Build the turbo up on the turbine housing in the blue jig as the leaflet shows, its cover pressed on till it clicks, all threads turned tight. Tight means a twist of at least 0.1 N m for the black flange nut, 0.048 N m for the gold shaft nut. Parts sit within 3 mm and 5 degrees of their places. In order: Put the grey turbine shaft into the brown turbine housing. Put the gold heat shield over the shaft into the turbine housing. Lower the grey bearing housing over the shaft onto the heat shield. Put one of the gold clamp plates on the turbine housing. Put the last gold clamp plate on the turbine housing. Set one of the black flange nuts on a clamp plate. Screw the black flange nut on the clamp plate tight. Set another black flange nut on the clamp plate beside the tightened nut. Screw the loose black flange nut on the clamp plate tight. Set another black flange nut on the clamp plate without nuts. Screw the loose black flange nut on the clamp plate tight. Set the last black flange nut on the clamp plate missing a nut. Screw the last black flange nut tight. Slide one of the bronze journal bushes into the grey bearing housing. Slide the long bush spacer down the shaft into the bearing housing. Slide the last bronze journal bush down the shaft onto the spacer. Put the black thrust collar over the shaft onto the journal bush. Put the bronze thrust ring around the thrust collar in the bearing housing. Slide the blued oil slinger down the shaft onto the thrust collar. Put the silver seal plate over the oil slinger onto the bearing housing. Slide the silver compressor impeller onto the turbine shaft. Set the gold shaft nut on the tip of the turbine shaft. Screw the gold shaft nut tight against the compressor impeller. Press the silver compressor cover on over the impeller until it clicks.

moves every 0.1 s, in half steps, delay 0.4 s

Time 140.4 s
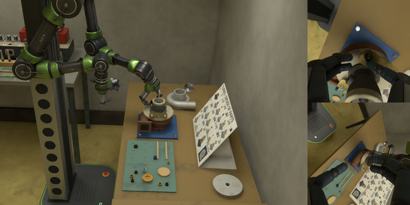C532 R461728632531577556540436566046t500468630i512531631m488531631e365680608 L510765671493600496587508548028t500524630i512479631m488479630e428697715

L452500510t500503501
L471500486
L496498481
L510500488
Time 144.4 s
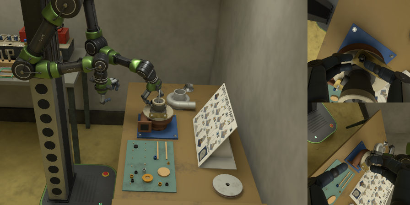C532 R461728632531577556540436566046t500468630i512531631m488531631e364680608 L512765675492600496587509548023t500519628i512479631m488479630e429697715

L510500488
L519500491
L520498487
L516498479
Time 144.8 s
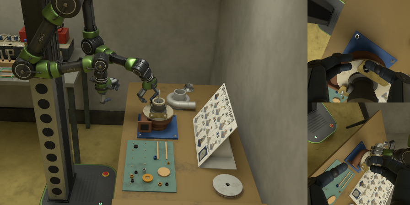C532 R461728632531577556540436566046t500468630i512531631m488531631e365681608 L506765677493600496587508548026t500522629i512479631m488479630e423698719

L509498472
L501498472t500497499
L492500474t500495499
L499500479t500493498
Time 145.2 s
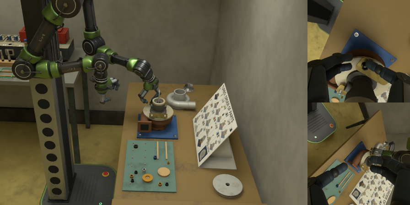C532 R461728633531577556540436566046t500468630i512531631m488531631e365680608 L508765677493600496587508548028t500524630i512479631m488479630e425698717

L509500486
L519500518t500493497
L518500549
L487500556t500501500
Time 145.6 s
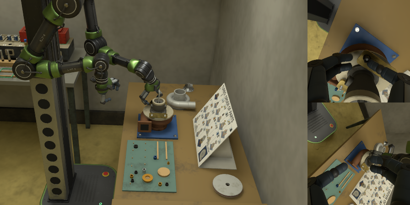C532 R461728632531577556540436566046t500468630i512531631m488531631e365680608 L510765672493600496587508548030t500526631i512479631m488479630e428697716

L456500541t500503501
L453498508
L471498486
L496498481
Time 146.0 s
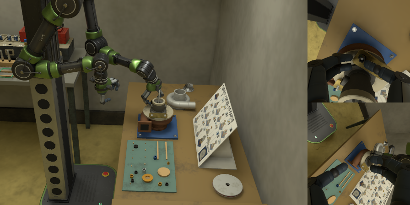C532 R461728632531577556540436566046t500468630i512531631m488531631e364680608 L512765675493600496587509548023t500519628i512479631m488479630e429697715

L510500488
L519500491
L520500487
L518498478
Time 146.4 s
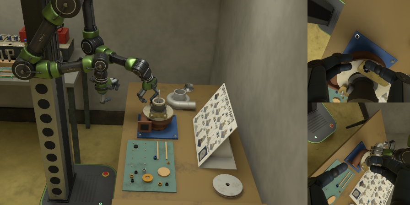C532 R461728632531577556540436566046t500468630i512531631m488531631e365681608 L506765677493600496587508548026t500522629i512479631m488479630e423698719

L512498472
L502498470
L494500473t500495499
L498500477t500494499
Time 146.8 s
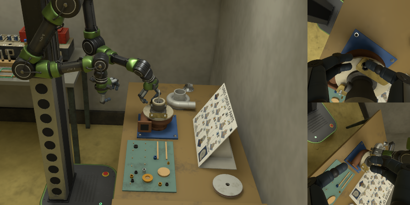C532 R461728633531577556540436566046t500468630i512531631m488531631e365680608 L508765677493600496587508548027t500523630i512479631m488479630e425698717

L509500489t500493498
L519500518t500494498
L518500549
L488500555t500501500
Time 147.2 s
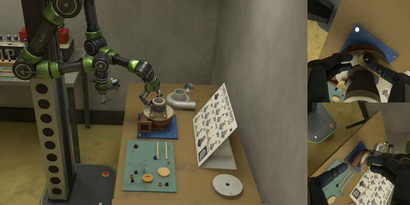C532 R461728632531577556540436566046t500468630i512531631m488531631e365680608 L510765672493600496587508548030t500526631i512479631m488479630e428697715

L456500541
L454498510t500502501
L471498486
L496498481
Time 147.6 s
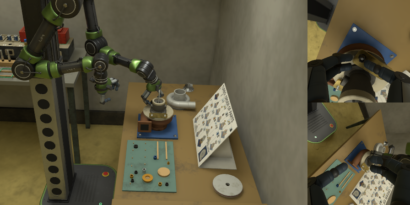C532 R461728632531577556540436566046t500468630i512531631m488531631e364680608 L512765675493600496587509548024t500520629i512479631m488479630e429697715

L510500488
L519500491
L520498487
L516498479
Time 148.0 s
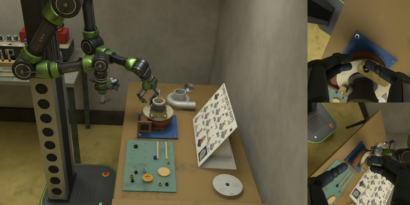C532 R461728632531577556540436566046t500468630i512531631m488531631e365681608 L506765677493600496587508548026t500522630i512479631m488479630e423698719

L509498472t500500499
L500498470t500498498
L494500473t500496498
L499500479t500493497
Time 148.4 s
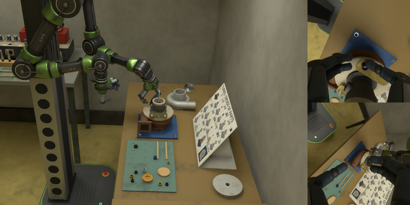C532 R461728633531577556540436566046t500468630i512531631m488531631e365680608 L508765677493600496587508548027t500523630i512479631m488479630e425698717

L510500488t500492497
L519498518t500493498
L518498546t500496499
L488500555t500501501
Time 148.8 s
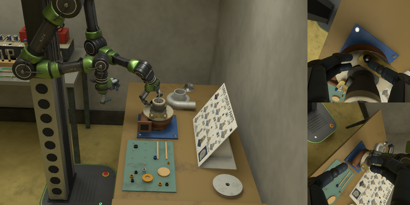C532 R461728632531577556540436566046t500468630i512531631m488531631e365680608 L510765672493600496587508548031t500527631i512479631m488479630e427697716

L456500541
L453500511t500503501
L471498486
L496498481
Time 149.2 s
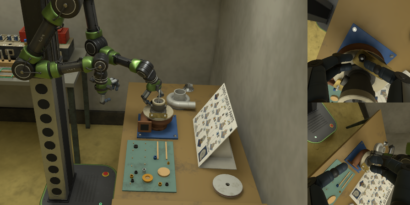C532 R461728632531577556540436566046t500468630i512531631m488531631e364680608 L512765675493600496587509548023t500519628i512479631m488479630e429697715

L510500488
L519500491
L520498487
L518498478
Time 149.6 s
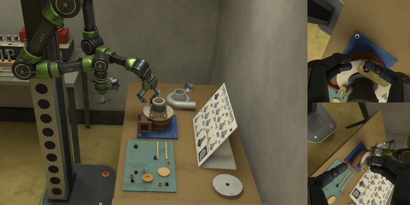C532 R461728632531577556540436566046t500468630i512531631m488531631e365681608 L506765677493600496587508548026t500522629i512479631m488479630e423698719

L511498474t500499500
L501498472t500497500
L492500474t500495499
L498500477t500494498
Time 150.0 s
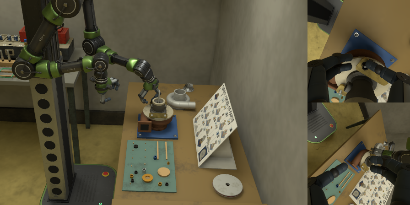C532 R461728633531577556540436566046t500468630i512531631m488531631e365680608 L508765677493600496587508548028t500524630i512479631m488479630e425698717

L509500486t500492497
L515500513
L516498537
L510500540t500501500
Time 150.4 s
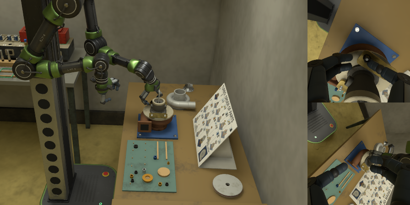C532 R461728632531577556540436566046t500468630i512531631m488531631e365680608 L510765672493600496587508548030t500526631i512479631m488479630e428697716

Lt500503501
hold
hold
hold
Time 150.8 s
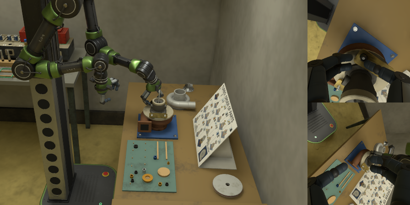C532 R461728632531577556540436566046t500468630i512531631m488531631e364680608 L512765674493600496587509548023t500519628i512479631m488479630e429697715

L480498513
L461498523
L457500513
L468500492
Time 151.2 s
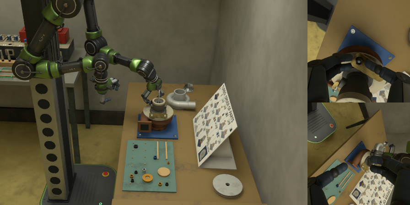C532 R461728632531577556540436566046t500468630i512531631m488531631e365680608 L512765676493600496587509548026t500522629i512479631m488479630e428697716

L491500484
L508498488
L516500491
L519498485
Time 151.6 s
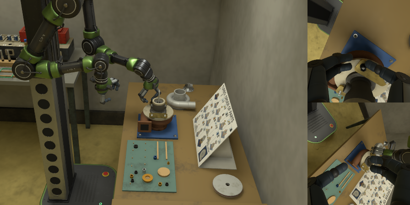C532 R461728632531577556540436566046t500468630i512531631m488531631e365681608 L507765678493600496587508548026t500522629i512479631m488479630e424698718

L518498478
L512498472
L501498472t500497499
L492500474t500495498
